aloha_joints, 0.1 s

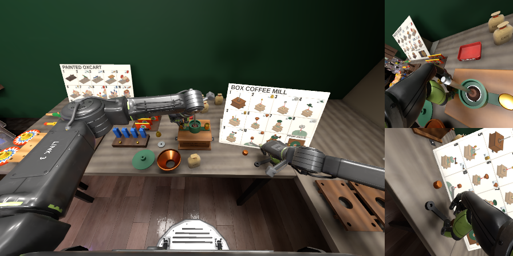R joints 89 81 -117 127 -152 50 -133, 409 -350 29, 10 -30 -95, 94 33 0, 16, tips 18 25 107, 17 68 108, 6 44 74, -10 40 66, -21 39 60. L joints 87 14 -92 87 53 -100 111, 545 50 113, 0 0 -100, -78 -63 0, 16, tips 13 -31 124, 24 -63 125, 5 -60 124, -10 -40 60, -21 -39 54. Torso joints 368. Base. Head 0 47. Camera 102 -2 557, 69 0 -73, 0 -100 0
[1.514, 0.236, -1.613, 1.524, 0.921, -1.752, 1.931, 0.16, 0.013, -0.031, 0.124, 0.024, -0.063, 0.125, 0.005, -0.060, 0.124, -0.010, -0.040, 0.060, -0.021, -0.039, 0.054, 1.546, 1.422, -2.040, 2.225, -2.649, 0.873, -2.313, 0.16, 0.018, 0.025, 0.107, 0.017, 0.068, 0.108, 0.006, 0.044, 0.074, -0.010, 0.040, 0.066, -0.021, 0.039, 0.060, 0.368, 0.000, 0.000, 0.000, 0.004, 0.813]

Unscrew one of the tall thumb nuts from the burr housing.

[1.533, 0.154, -1.640, 1.400, 1.001, -1.846, 2.105, 0.01, 0.015, -0.038, 0.122, 0.023, -0.060, 0.124, 0.005, -0.058, 0.123, -0.010, -0.041, 0.060, -0.021, -0.040, 0.053, 1.544, 1.419, -2.041, 2.226, -2.653, 0.874, -2.308, 0.17, 0.017, 0.026, 0.107, 0.017, 0.068, 0.108, 0.006, 0.044, 0.074, -0.010, 0.040, 0.066, -0.021, 0.039, 0.060, 0.369, 0.000, 0.000, 0.000, 0.004, 0.813]
